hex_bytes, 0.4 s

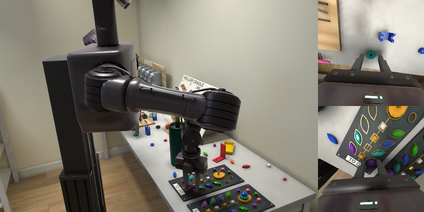R 93 623 842, 0 100 0, 90 0 -43, 33. L -170 628 1376, 0 100 0, 45 0 -89, 44. Base. Camera 1460, -2 33 94, 100 5 0

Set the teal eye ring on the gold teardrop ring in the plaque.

8048008B88067F9805FED8007FB8BB7F27F97E4F6B800800800
